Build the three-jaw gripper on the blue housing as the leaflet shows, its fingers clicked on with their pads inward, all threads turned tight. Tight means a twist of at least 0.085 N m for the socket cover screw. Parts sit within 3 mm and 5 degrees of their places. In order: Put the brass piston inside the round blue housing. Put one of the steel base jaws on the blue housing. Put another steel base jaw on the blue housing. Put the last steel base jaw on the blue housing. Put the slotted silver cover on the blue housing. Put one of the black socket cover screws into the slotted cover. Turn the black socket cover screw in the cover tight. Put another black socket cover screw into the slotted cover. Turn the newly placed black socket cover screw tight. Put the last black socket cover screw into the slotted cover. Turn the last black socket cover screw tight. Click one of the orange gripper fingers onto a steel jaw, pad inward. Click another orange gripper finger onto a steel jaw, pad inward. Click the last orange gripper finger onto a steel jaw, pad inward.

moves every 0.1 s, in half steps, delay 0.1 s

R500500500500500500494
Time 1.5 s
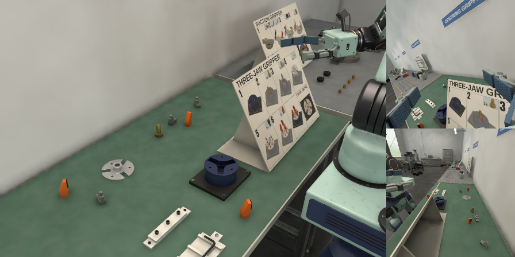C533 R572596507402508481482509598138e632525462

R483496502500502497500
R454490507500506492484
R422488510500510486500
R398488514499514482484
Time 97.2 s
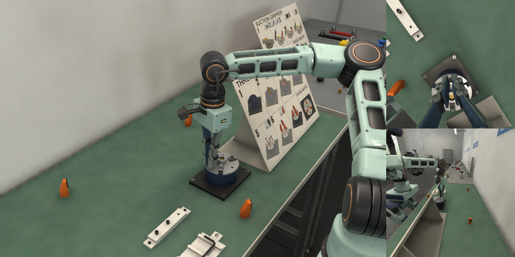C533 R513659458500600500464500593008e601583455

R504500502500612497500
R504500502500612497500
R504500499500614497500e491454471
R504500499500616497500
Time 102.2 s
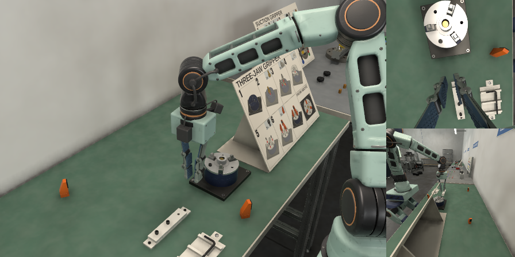C533 R499655437500600500590500457020e582553430

R463518442500396500500e468544546
R463520442500394500500
R463520445498398501504
R467520449498404501500
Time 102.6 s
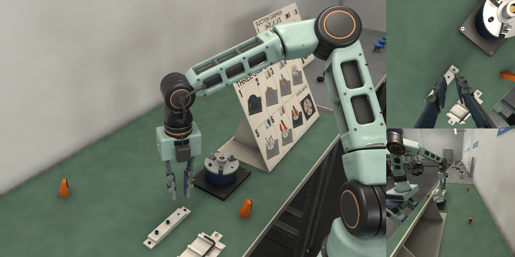C533 R490660423501600500590499545026e572564441

R472522455498416501500
R476524463498444501500e465534517
R484522475500474500500e472524511
R491514487500490500500
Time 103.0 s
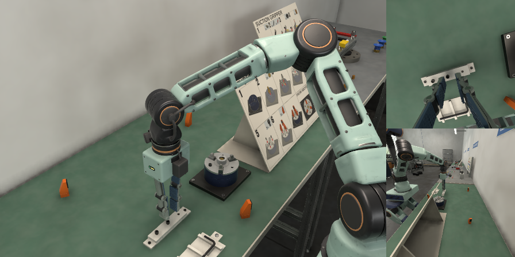C533 R485664415501600500562500579026e563571445

hold
hold
hold
R500518500500502503493
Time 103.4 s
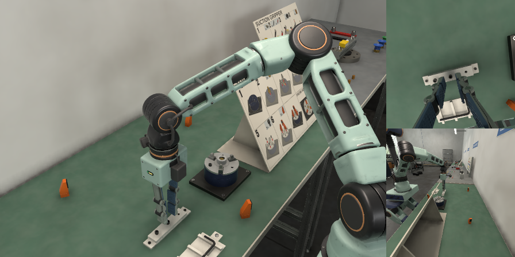C533 R484665414501600500561500579026e563572445

R500534503
R500528503
R500512500
hold
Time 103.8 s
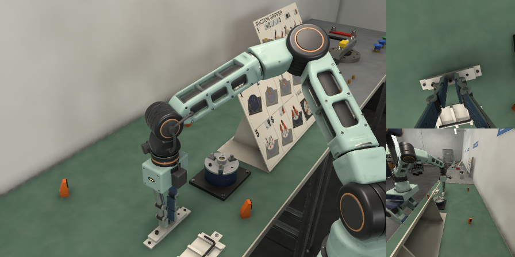C533 R484670415500600500561500579019e562573446

hold
R500500500500500500481
hold
hold
hold
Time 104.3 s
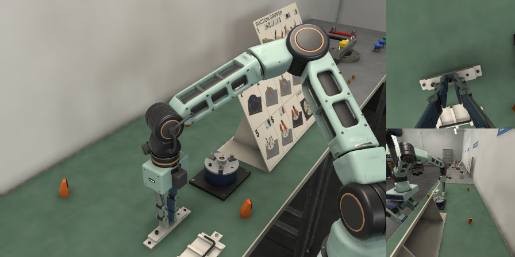C533 R484671415500600500561500579012e562573446

hold
hold
hold
hold
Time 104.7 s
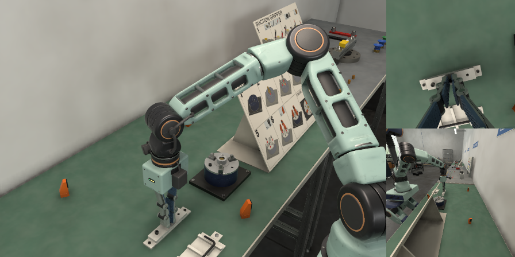C533 R484671415500600500561500579008e562573446

R500488500
R501474502500496500500
R507470508500476500500
R515474514500454500500
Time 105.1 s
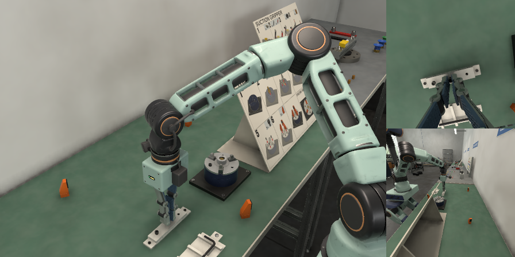C533 R484668415499600500560501580008e563572446

R526474525500430500500e536520524
R538472536502412499500e549530532
R544476542502404499500e554536535
R545478543500400500500e554538533
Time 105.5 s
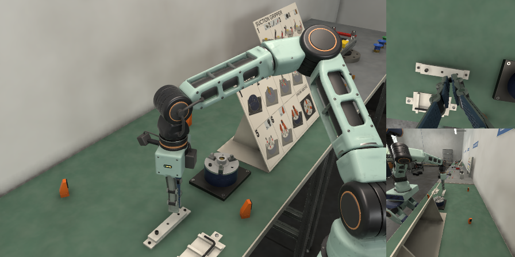C533 R491661421499600500505500600008e575578452

R546480545500398500500e556540528
R548482543502398499500e553542525
R546482545502398499500e548542522
R545484543502400499500e547544521
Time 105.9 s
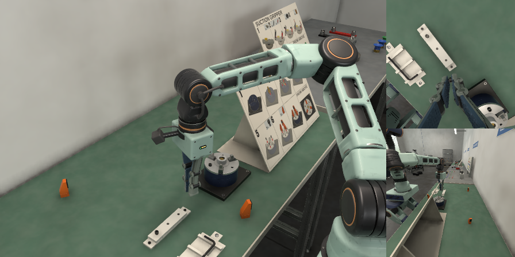C533 R500657430499600500441499581008e585585457

R546486545502400499500e547544518
R548486543502400499500e546544513
R548488543502400499500e546536508
R546490545502400499500e550512497
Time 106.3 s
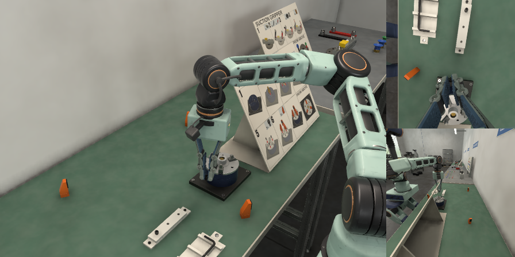C533 R511653440499600500401499517008e596595461

R548490546502398499500e554488486
R546490545502402499500e551494488
R545494543502412499500e549496487
R542502540502428499500e543504489
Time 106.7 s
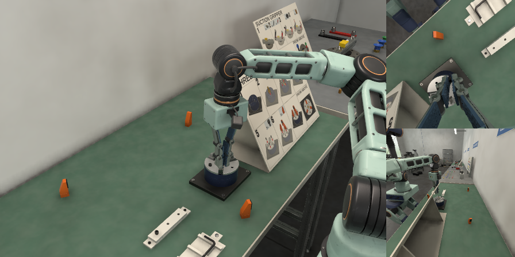C533 R523651451499600500422499438008e611596459

R531512526500458500500
R517522517500484500500
R507522508
R501514502
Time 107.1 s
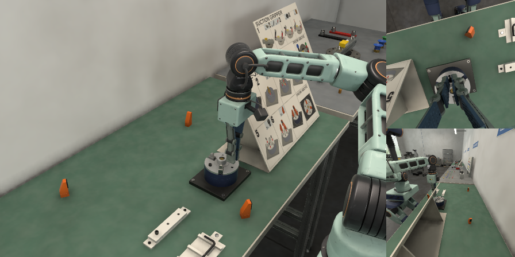C533 R529654456500600499441499419008e615600458

hold
hold
hold
R500502500
R500506500
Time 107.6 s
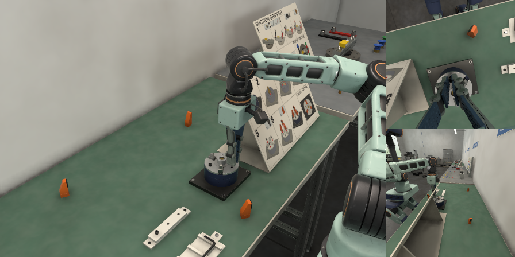C533 R529655456500600500441500419008e615600458

R500508500
hold
R500504500
R500508500
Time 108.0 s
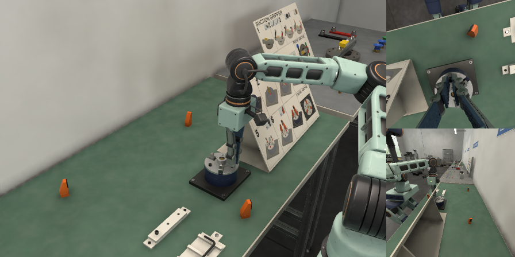C533 R529656456500600500441500419008e615600458

R500510500
R500510500
R500508500
hold
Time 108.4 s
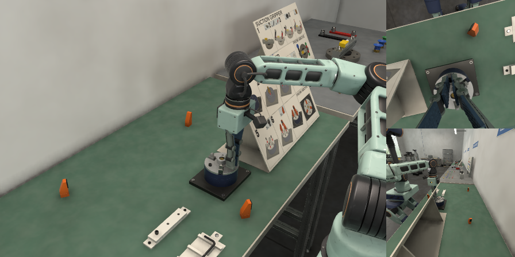C533 R528658456500600500441500419008e615601459

hold
R502504499500548500500
R502504499499596498500e504468489
R502504499499612498500
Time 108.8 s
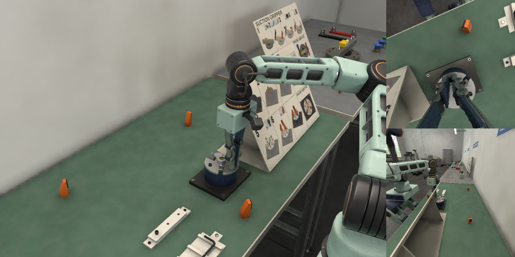C533 R528658456499600500423500436008e616599458

R502504499499614498500e503460485
R502504499499614498500
R502504499499612498500
R502504499499612498500e499454477
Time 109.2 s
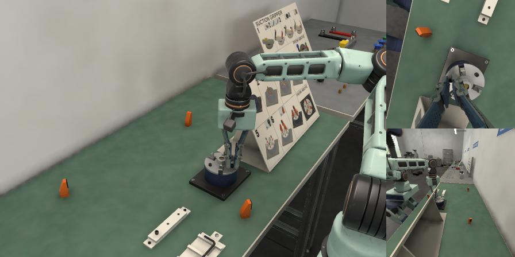C533 R528658456500600500404500527008e616587453

R502504499500614500500
R502504499499614498500
R502504499499614498500e492452472
R502504499499614498500
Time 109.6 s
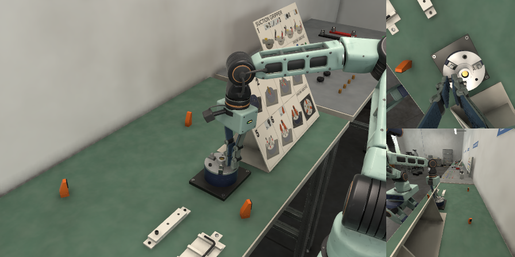C533 R528658456500600500448500585008e616579449

R502504499499614498500
R502504499499614498500e484448466
R502504499499614498500
R502504499499614498500
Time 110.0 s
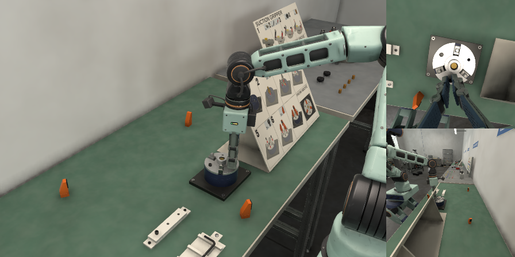C533 R528658456499600500531500595008e613568442

R502504499499612498500
R502504499499614498500e470454459
R502504499499614498500
R502506499499614498500
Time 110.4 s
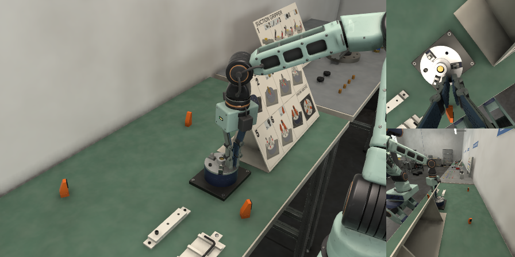C533 R528658456499600500596501528008e606555430

R502506499499614498500
R502506499499612498500
R502506499499614498500e461472460
R502504499500614497500e476484478
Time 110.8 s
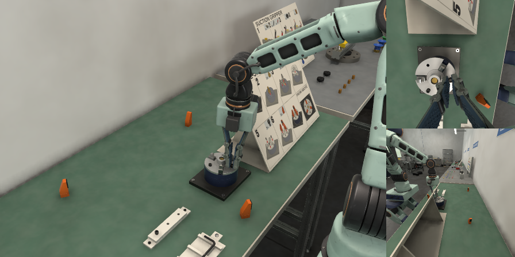C533 R528658456499600500589501455008e599548422

R500504500499614498500e489494493
R500506500499612498500e484492487
R500506500499604498500
R500504500500566500500
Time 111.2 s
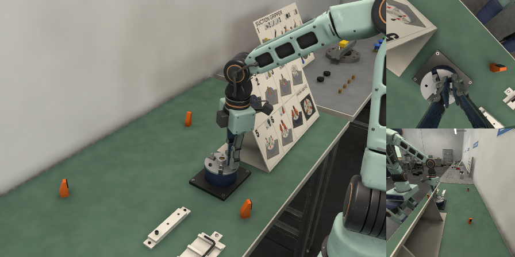C533 R528658456500600500525500403008e595545418

R500504500500524500500
hold
hold
R500500500
hold
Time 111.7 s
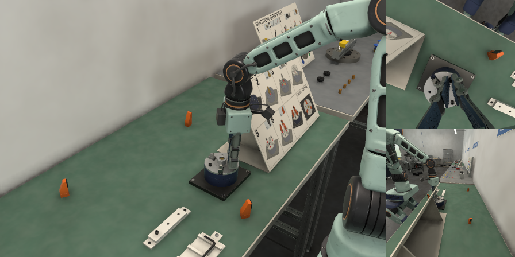C533 R528658456500600500506500400008e592543415

hold
hold
R500500500500500500510
R500500500500500500505
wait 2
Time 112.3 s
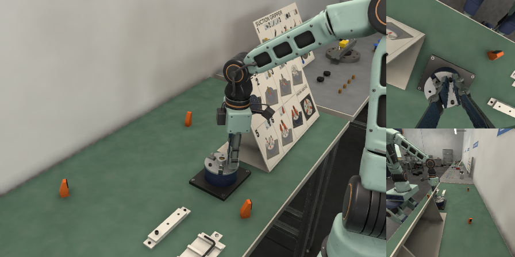C533 R528658456500600500506500400015e592543415

R500496500
R500486500
R500480500500482500500
R502486499500438500500e535516528
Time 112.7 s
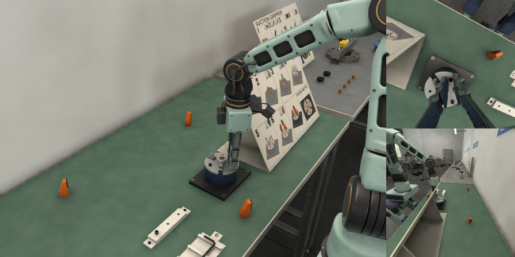C533 R528657456500600500506500400013e592543414

R502494499500402500503e551532551
R501498502500390500500
R499500498500386500500
R500500500500386500500e540542553
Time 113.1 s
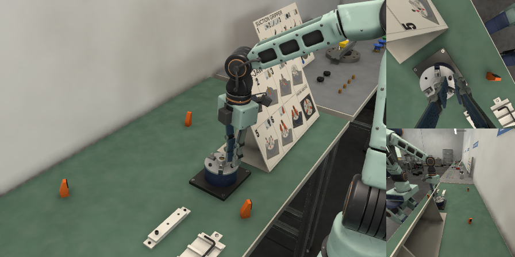C533 R529654456500600500573500431016e603550424

R500502500500386500500
R500502500501386502500
R500500500501386502500e532554549
R500500500500386500500
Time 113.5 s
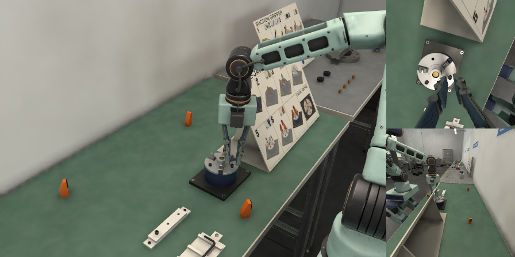C533 R529655456499600500599501512016e611561435

R500502500500388500500e517542535
R500500500502386499500
R500500500502386499500
R500502500500388500500
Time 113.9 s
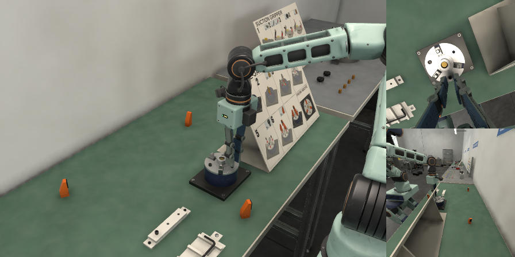C533 R529654456500600500563500577016e614568441

R500500500500386500500e513558536
R500500500500386500500
R498500501500388500500
R500500500500388500500e503552529
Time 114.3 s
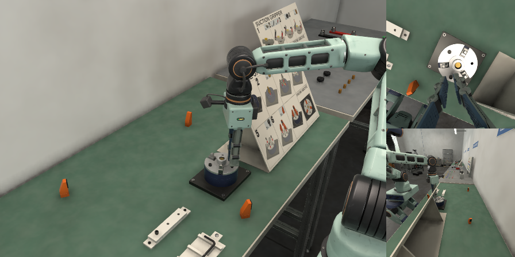C533 R529655456500600500482500598016e616580449

R499502498500388500500
R500502500500386500500
R500500500500384500500e495548522
R500500500500388500500
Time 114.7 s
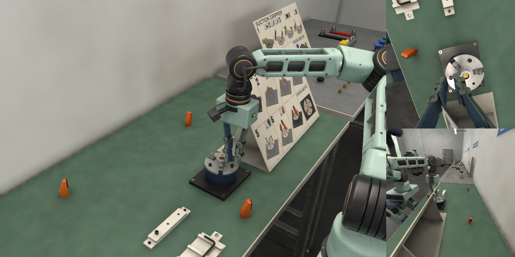C533 R529655456500600500413500549016e616591455

R500502500503386500500
R500500500503386500500e495524510
R500500500500404500500e500492497
R500500500499450498500
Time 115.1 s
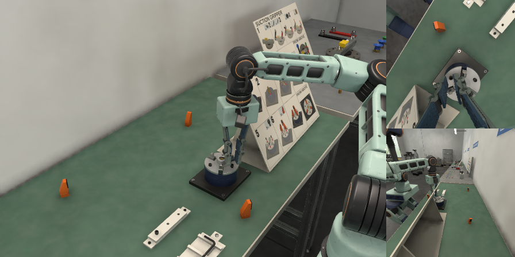C533 R528655456499600500410500457016e616598458

hold
hold
R500514500
R499526498
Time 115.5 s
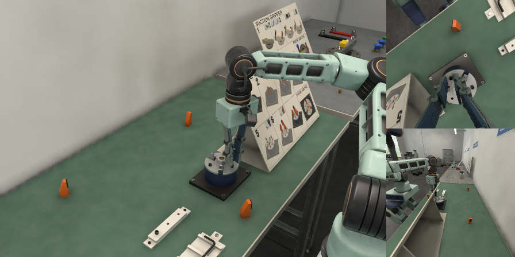C533 R529655456500600500416500445016e615597457

R499520498
R500506500501500502484
hold
R500500500500500500500
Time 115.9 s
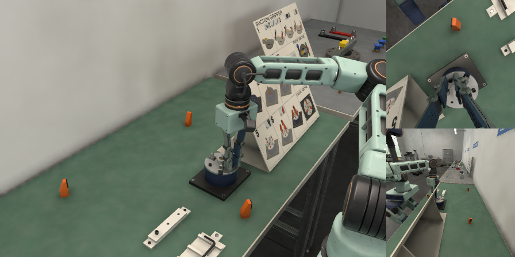C533 R528658456500600500416500445013e616599458

hold
hold
hold
R500500500500508500500
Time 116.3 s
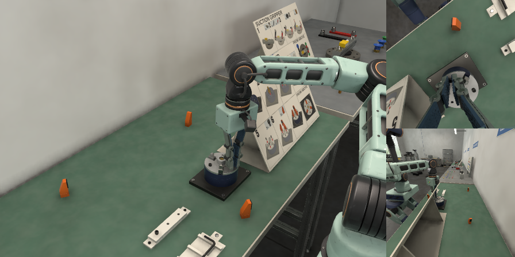C533 R528658456500600500416500445008e616599458

R502500499500548500500
R502500499500592500500
R502502499499610498500e501458483
R502502499499614498500
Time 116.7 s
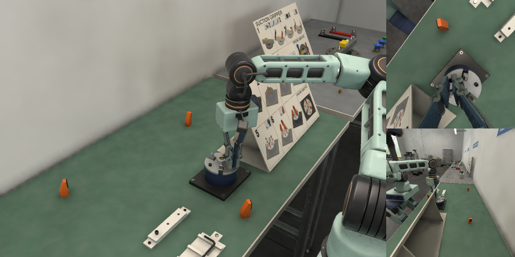C533 R528658456500600500401500489008e616592455

R502502499500614500500
R502502499500616500500e500452476
R502502499499614498500
R502502499499614498500
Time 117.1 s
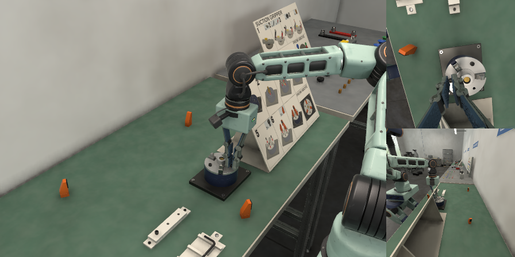C533 R528658456499600500420499561008e616584451

R502502499499616498500e492450470
R502502499499614498500
R500502497499614498500
R502502496499614498500e482446463
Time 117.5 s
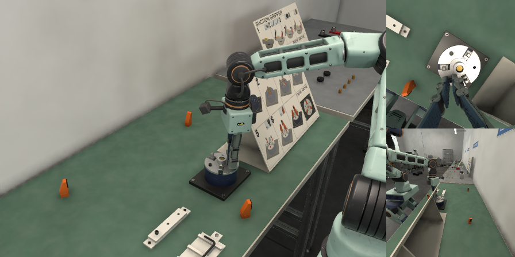C533 R528658456500600500506500600008e613569442

R502502496499616498500
R502502496499614498500
R500502497499614498500e471452457
R500502497499614498500
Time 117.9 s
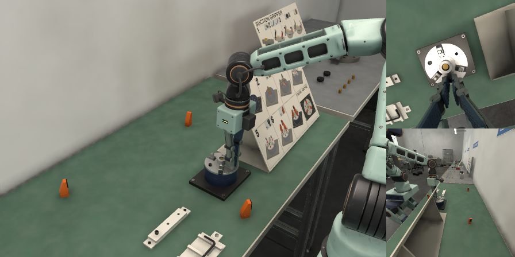C533 R528658456499600500574500567008e609560436

R500502497499614498500
R500502497499612498500
R500502497499612498500e464464457
R500502497499614498500
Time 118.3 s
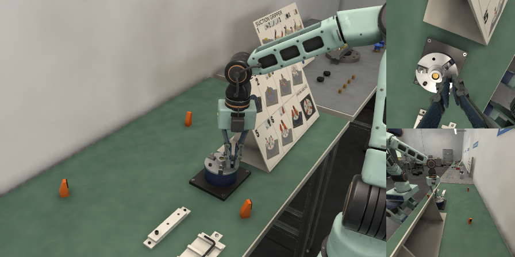C533 R528658456500600500599500487008e602551425

R500502497499614498500e472478471
R500502497500612500500e488492489
R500502497500614500500e488492489
R499502498499606498500
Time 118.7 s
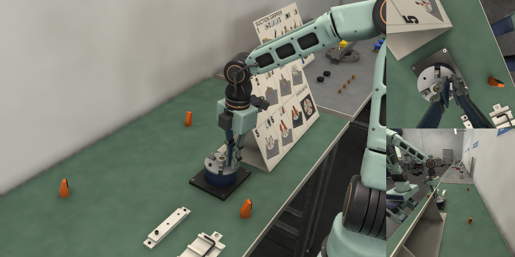C533 R529658456499600500544501410008e595545418

R499502498499566498500
hold
hold
hold
